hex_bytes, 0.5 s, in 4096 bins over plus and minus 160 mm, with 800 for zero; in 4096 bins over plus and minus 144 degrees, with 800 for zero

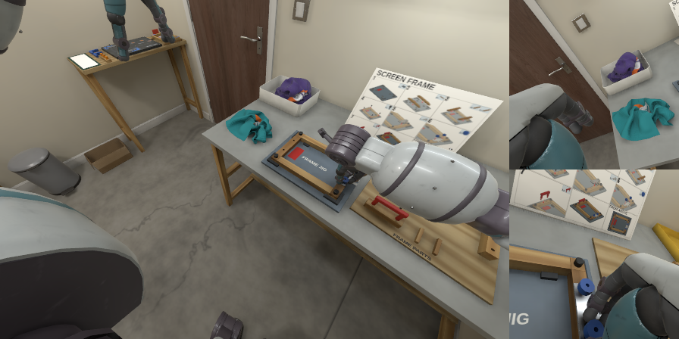R 333 538 381, -2 100 1, 95 1 30, 19, tips 21 38 153, 34 77 154, 8 78 154. L -270 156 527, 0 100 0, -46 0 -89, 119, tips 21 13 152, 30 -130 154, 6 -130 154. Base. Camera 601, 0 79 62, 100 0 0

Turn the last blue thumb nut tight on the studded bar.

8008008008017FA819CCE8037E3802802828800800826804800800800800800800000800800800800800800800800800800800800
